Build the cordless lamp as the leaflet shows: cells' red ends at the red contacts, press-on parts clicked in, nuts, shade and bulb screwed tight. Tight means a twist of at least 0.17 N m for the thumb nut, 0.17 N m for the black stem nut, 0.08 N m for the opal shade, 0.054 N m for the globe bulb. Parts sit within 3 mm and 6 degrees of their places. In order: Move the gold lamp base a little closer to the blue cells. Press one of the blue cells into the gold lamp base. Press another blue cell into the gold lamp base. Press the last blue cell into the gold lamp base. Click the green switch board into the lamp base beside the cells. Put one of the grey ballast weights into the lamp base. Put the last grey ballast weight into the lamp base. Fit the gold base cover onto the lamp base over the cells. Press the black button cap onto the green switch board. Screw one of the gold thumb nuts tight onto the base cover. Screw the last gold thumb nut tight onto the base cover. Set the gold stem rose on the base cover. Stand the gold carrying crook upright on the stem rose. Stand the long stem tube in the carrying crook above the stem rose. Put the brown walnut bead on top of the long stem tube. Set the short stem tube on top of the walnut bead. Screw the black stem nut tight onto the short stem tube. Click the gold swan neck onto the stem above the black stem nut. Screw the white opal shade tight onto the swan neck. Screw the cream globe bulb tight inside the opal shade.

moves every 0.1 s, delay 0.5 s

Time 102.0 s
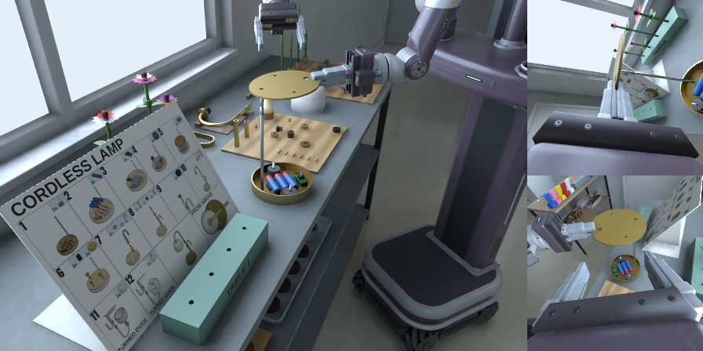C533 R511574512508549413400500491094e572525573 L527581477402508483508600502004e614514490

L501509500
L502507500
L502504500
hold
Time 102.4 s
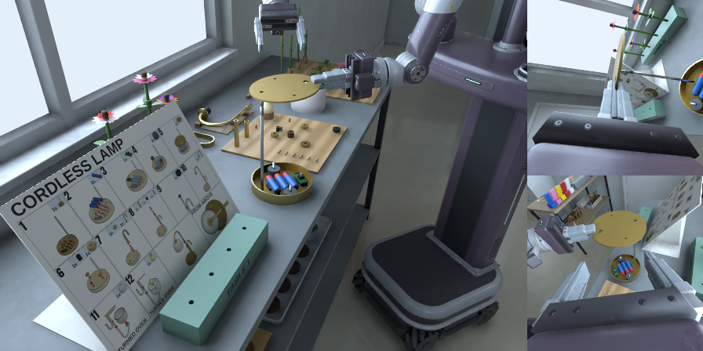C533 R511574512508549413400500491094e572527573 L527583477402507483507600501004e614516490

hold
hold
L501511499
L501524499
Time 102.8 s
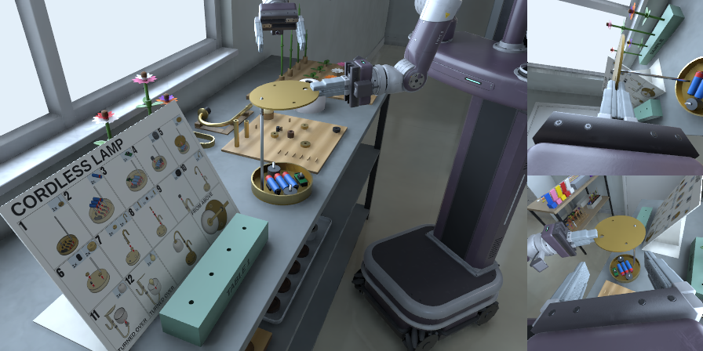C533 R511574512508549413400500491094e572526573 L527587477402508483508600501004e612520490

L502535500
L502540500500501501500
L501544500
L501542500500500500500
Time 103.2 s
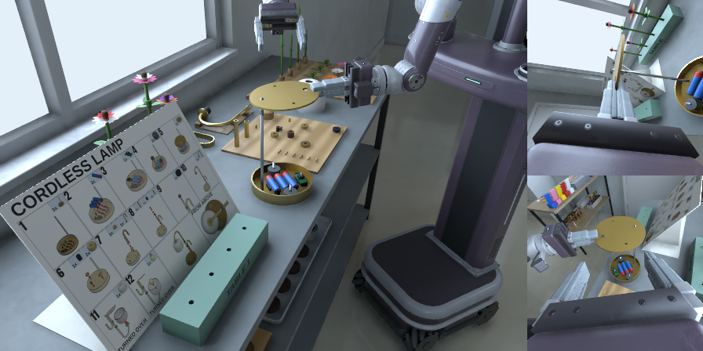C533 R511574512508549413400500491094e572526573 L526588477402507483507600501004e611520490

L502543500
L502542500
L501542499
L501538500
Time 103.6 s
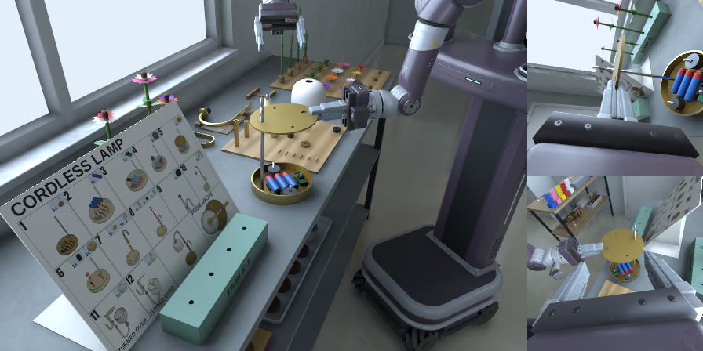C533 R511574512508549413400500491094e572526573 L526604477402506483506600501004e605533489

L501529500500500499500
L502518500
L501507500
L501501500
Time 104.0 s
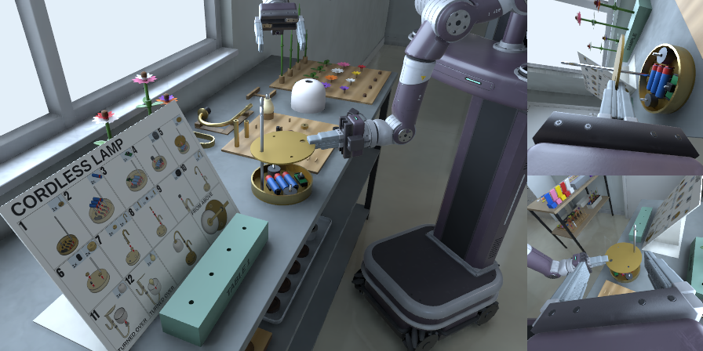C533 R511574512508549413400500491094e572526573 L526624477402507483507600501004e601551488

hold
hold
L502501499501501501500
L502505498502501500500
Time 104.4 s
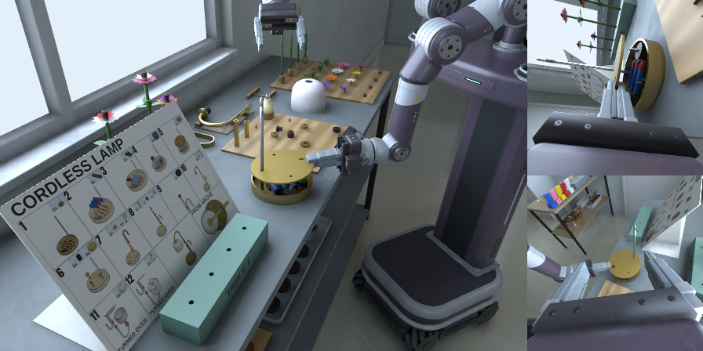C533 R511574512508549413400500491094e572526573 L527636477402508483508600501004e600564488

L502506498
L501505500
L501506500
L501506500
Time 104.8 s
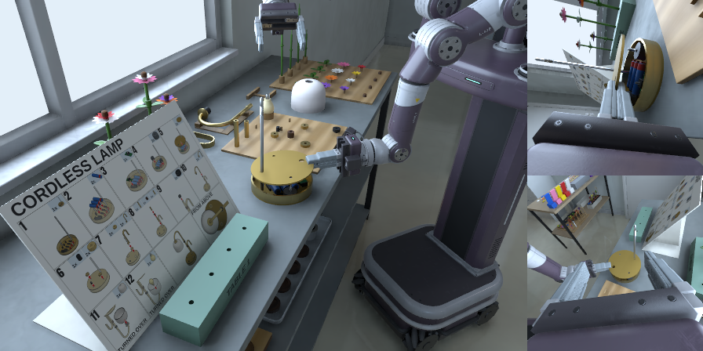C533 R511574512508549413400500491094e572526573 L527636477402508484508600501004e600565488

L501505500
L501504500
hold
hold
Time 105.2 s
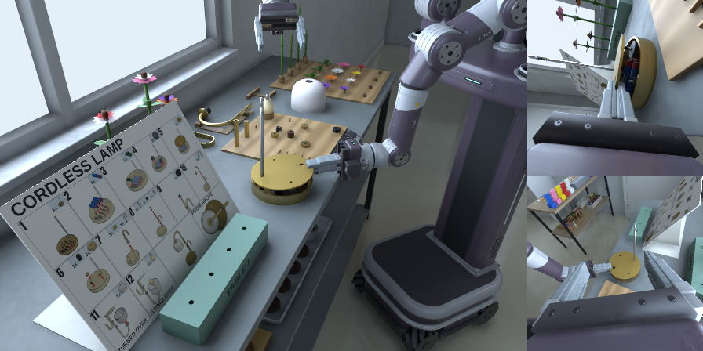C533 R511574512508549413400500491094e572526573 L527639476402509484508600502004e600567487

hold
L501499500500500500510
L501499500500500500507
hold
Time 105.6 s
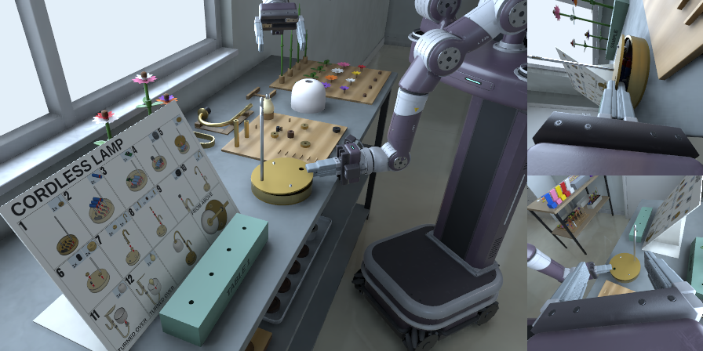C533 R511574512508549413400500491094e572526573 L527642476402508484508600502004e600570488

hold
L505499500
L511499501
L514499502
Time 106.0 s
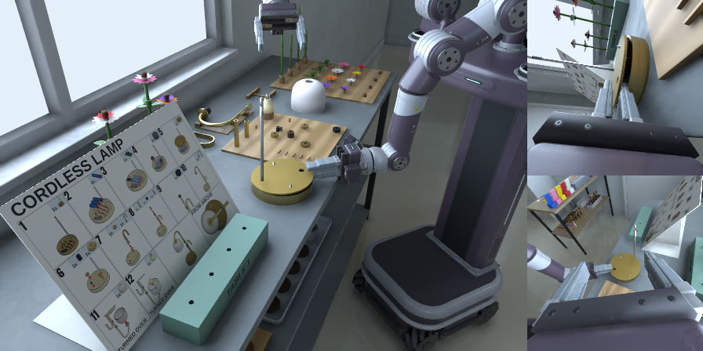C533 R511574512508549413400500491094e572526573 L527641476402508484508600502014e600570488

L515499503
L512499502
L506499500
hold
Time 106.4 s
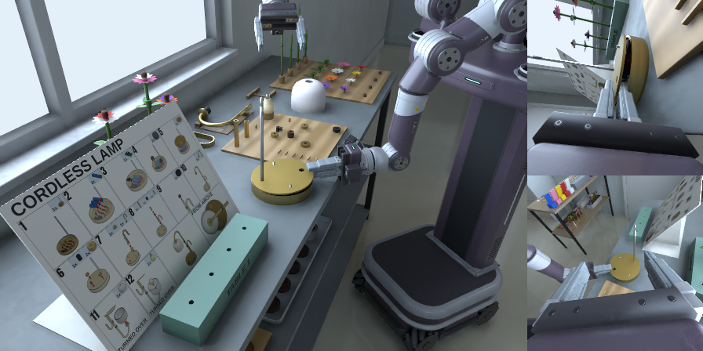C533 R511574512508549413400500491094e572526573 L528642477402508484508600502011e600570488

hold
hold
L509491502
L516483504500501497500
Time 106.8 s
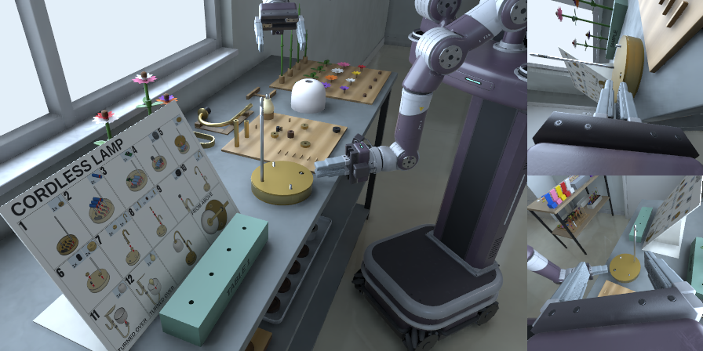C533 R511574512508549413400500491094e572526573 L533641477402508484508600502011e601569488

L515480508499504486500
L513480511497507475500
L513481512497509469500
L512482512497509468500
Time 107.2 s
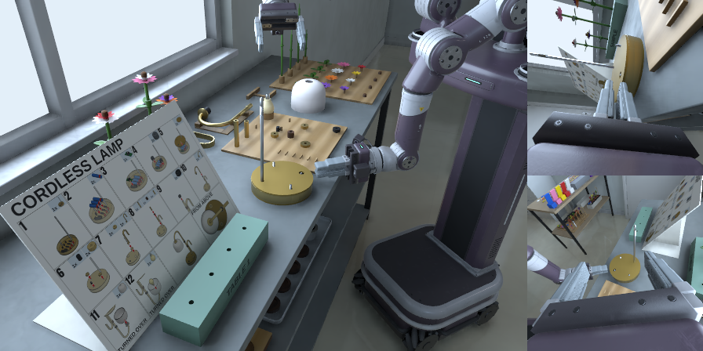C533 R511574512508549413400500491094e572526573 L534640478402508484508600502011e601567488

L511484511497508471500
L510486509498507474500
L508489506498505481500
L506492503499504488500
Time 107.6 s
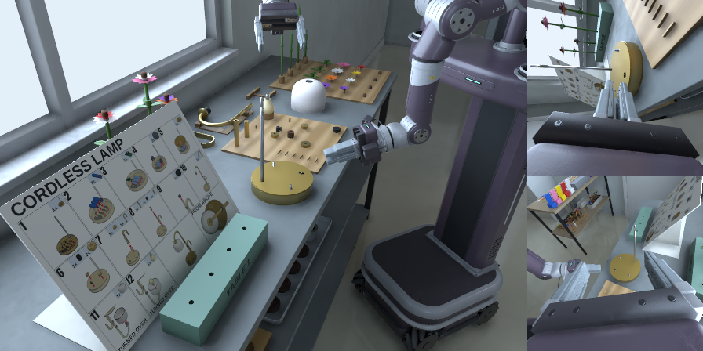C533 R511574512508549413400500491094e572526573 L539633481406533491534594498011e602550488

L504496502500502493500
L502498500
hold
hold
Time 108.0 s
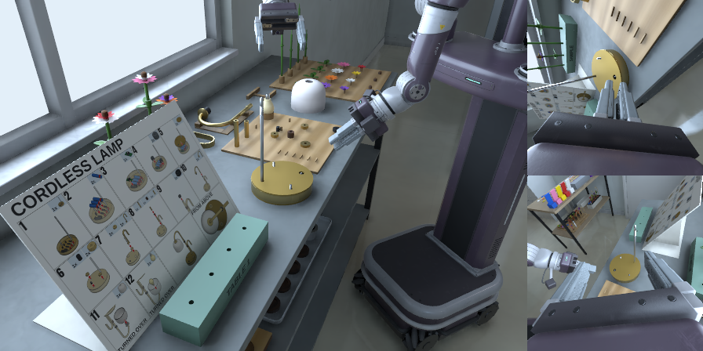C533 R511574512508549413400500491094e572527573 L543627486426567498567574489011e608524489

hold
B502502495
B505505485
B509509475
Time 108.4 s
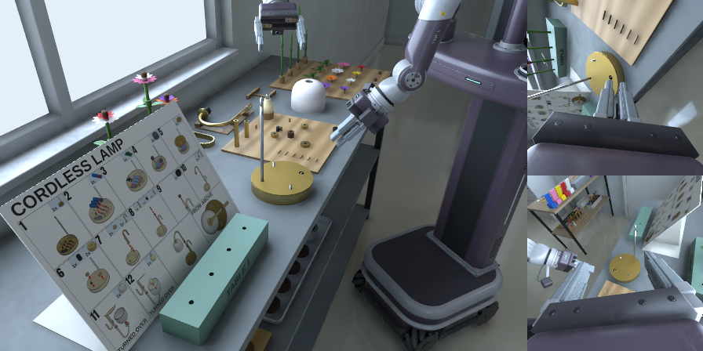C533 R511574512508549413400500491094e572526573 L544626486432573499573567487011e610519490

B513513465
B516516456
B520519447
B523522440
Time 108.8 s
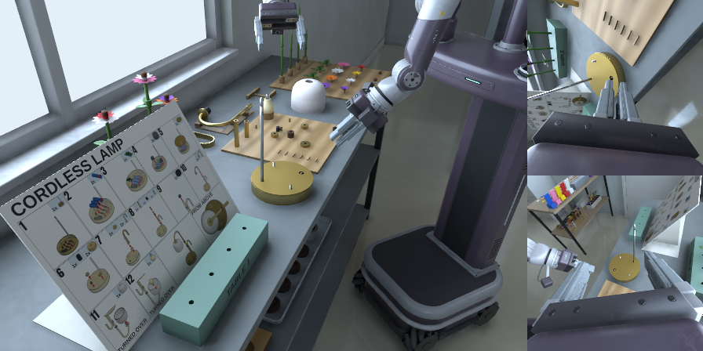C533 R510573514506548413400500493094e572527574 L543625488432573500573567486011e609519489

B525524434
B526525428
B528526425
B529527422
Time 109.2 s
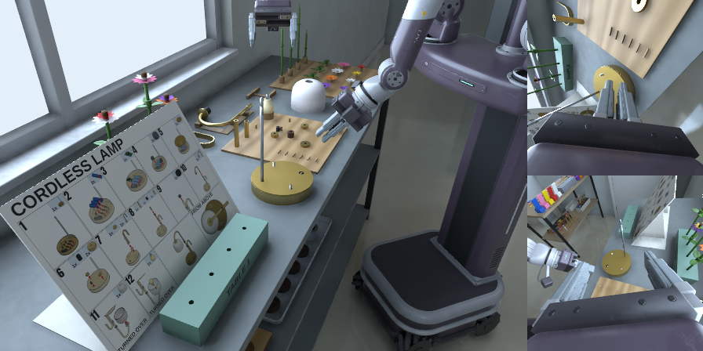C533 R503574525495549413400500506094e573527576 L532626495433573509570567476011e598519488

B530527421
B530527422
B529527423
B527526427
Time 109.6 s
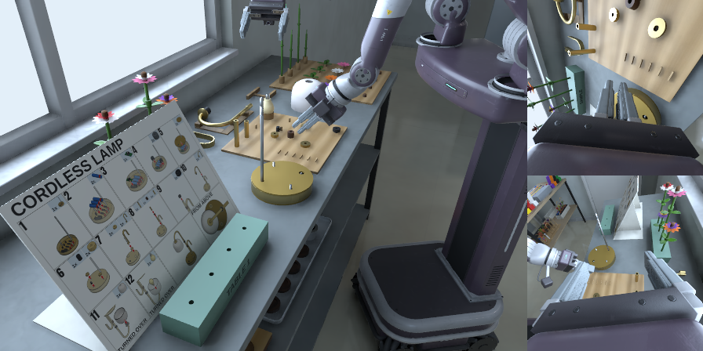C533 R497574542479549415403500525094e574527579 L520626507436573522565567464011e586519488

B525524431
B523522437
B521519444
B518517453
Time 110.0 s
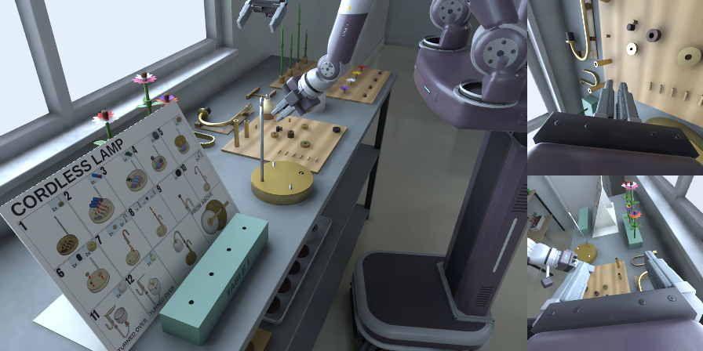C533 R493574569457549424413500550094e578527585 L506626529444573538553567448011e562519494

B514514462
B510511471
B507507481
B503503491
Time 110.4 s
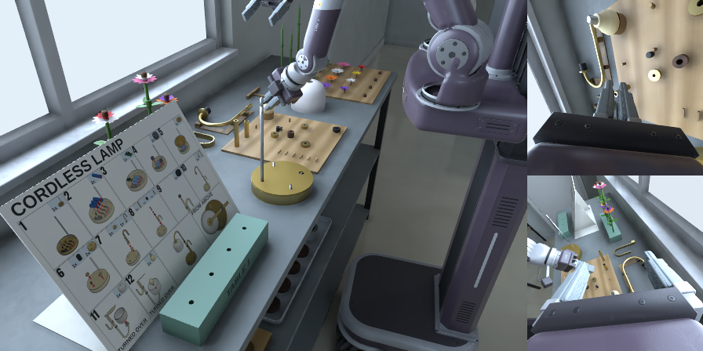C533 R496574588443549434424500565094e582526587 L500626547452573548541567439011e549519502

hold
hold
hold
hold
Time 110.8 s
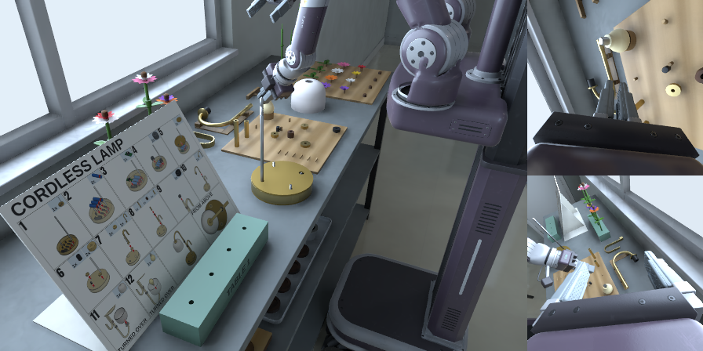C533 R497574597437549439430500572094e583526588 L498626555457573552536567435011e543519506

L503503497494501497500
L508508494487502494511
L513512492480504490500
L516514491475506486500
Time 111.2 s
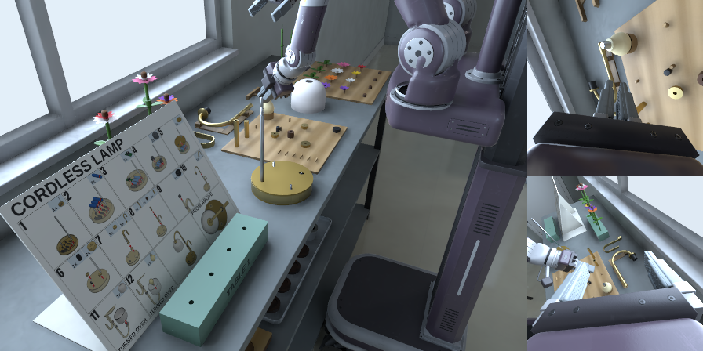C533 R498574598437548440431500572094e584526588 L499626556457573553535567435011e542519507

L516513490475506484500
L516512490477506484500
L516513491480507484500
L514515492484506485500
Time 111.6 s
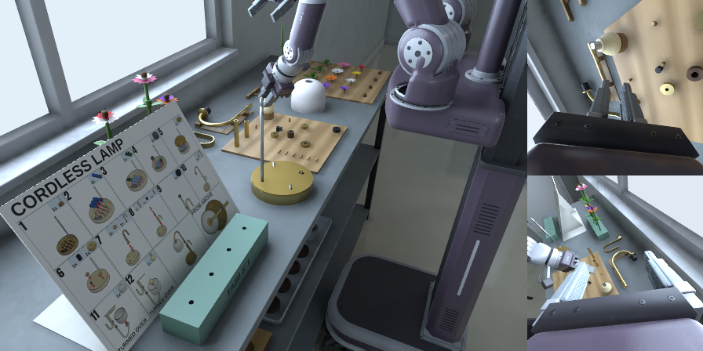C533 R498574598437549440431500572094e584526588 L501629554466585540538551423022e543518508

L510515494490504489500
L504514497
L501509498
L501503498500500500500
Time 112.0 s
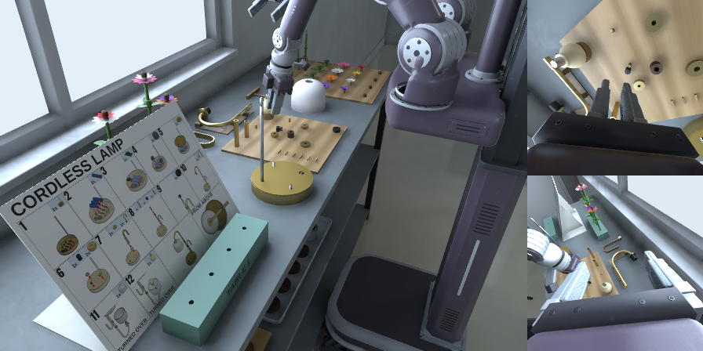C533 R498574598437549440431500572094e584526588 L508635551490599509537512408022e541522514

hold
hold
L500507500
L501514501500500501500
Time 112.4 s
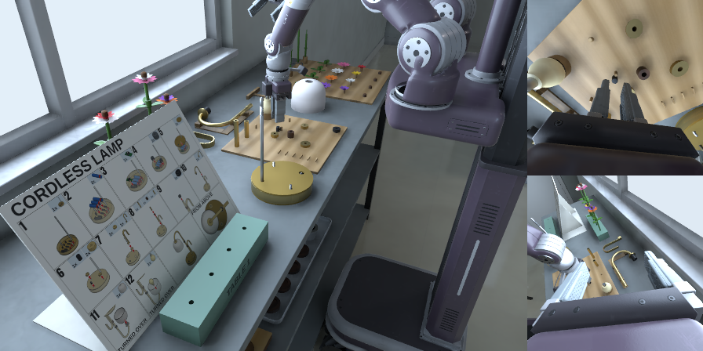C533 R498574598437549440431500572094e584526588 L511641550500600500534500406022e539528517

L501515500
L501512499
L501507499
hold
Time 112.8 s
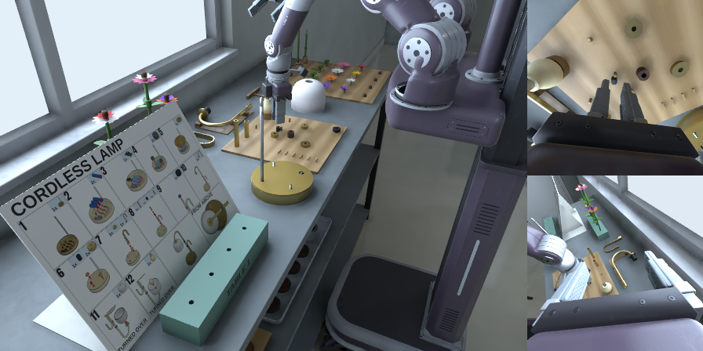C533 R498574598437549440431500572094e584526588 L511642550500600500534500406022e539529517

hold
L500499498500500500478
hold
hold
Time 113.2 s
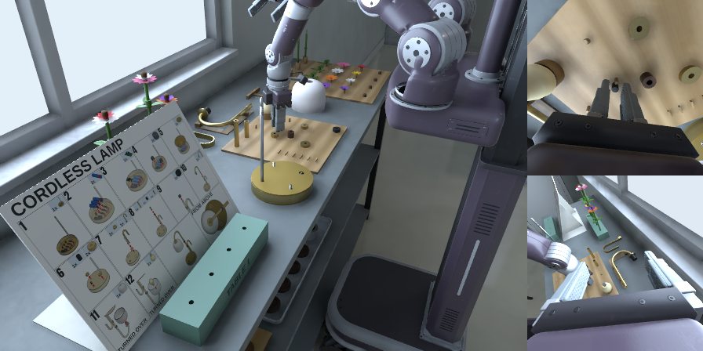C533 R498574598437549440431500572094e584526588 L511648550500600500534500406022e538534519

L501499499
hold
hold
L501489498
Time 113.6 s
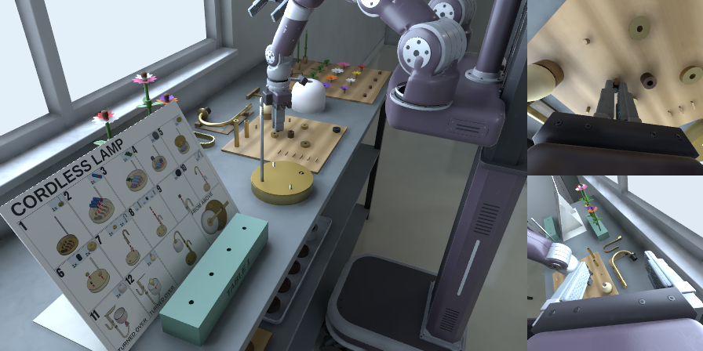C533 R498574598437549440431500572094e584526588 L511648550500600500534500406010e538534519

L501479495500502500500
L503478480500508500500
L507483463500515500500
L508487454500519499500
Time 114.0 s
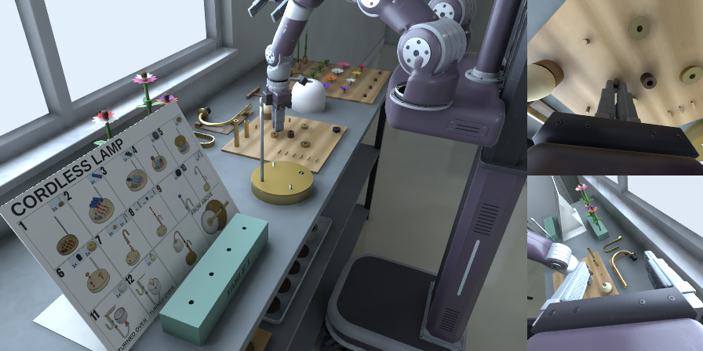C533 R498574598437549440431500572094e584526588 L511648550500600500534500406009e538534519

L509491451500520499500
L509494450500520500500
L509494450499521500500
L510493450499521500500
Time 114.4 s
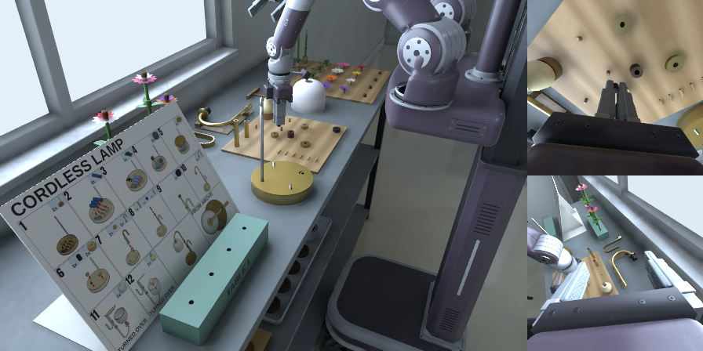C533 R498574598437548440431500572094e584526588 L512640542499600500523501403009e539524513

L510493450499521500500
L509494450499521499500
L509494450499521499500
L509494450500521500500
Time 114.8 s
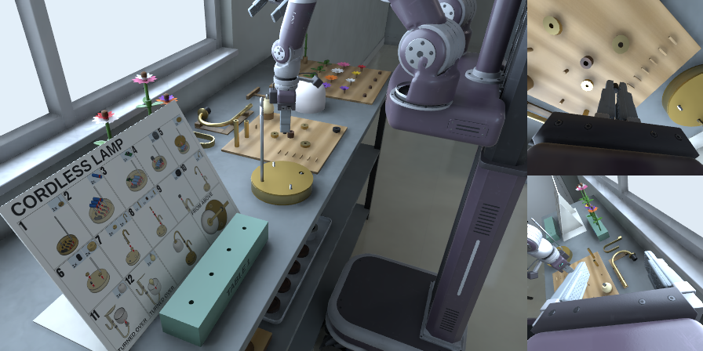C533 R498574598437549440431500572094e584526588 L515638523499600501496501400009e538518505

L509494452500520500500
Re499502500 L508498458499518500500e492495473
L506503466499514500500e492501479
L504508480500508500500
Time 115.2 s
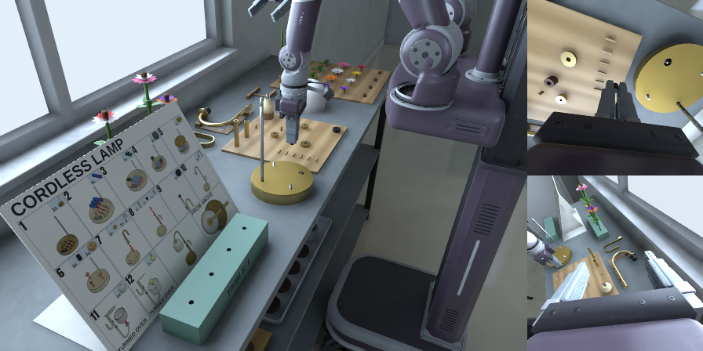C533 R498574598437549440431500572094e584527588 L519635502500600501465501406009e537511493

L502511493500503500500
L501507498
hold
L500500500
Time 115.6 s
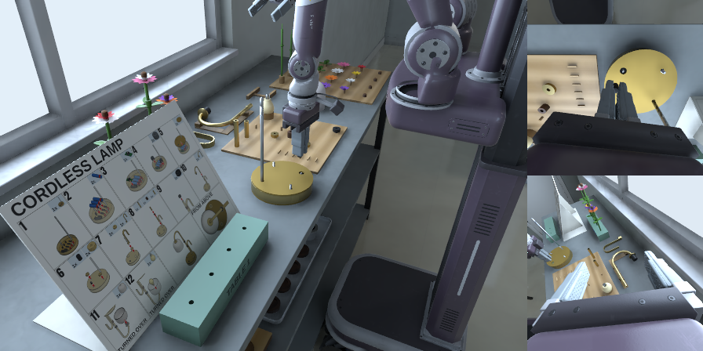C533 R498573598437549440431500572094e584527588 L522634482500600501440500420009e536508479

hold
hold
hold
hold
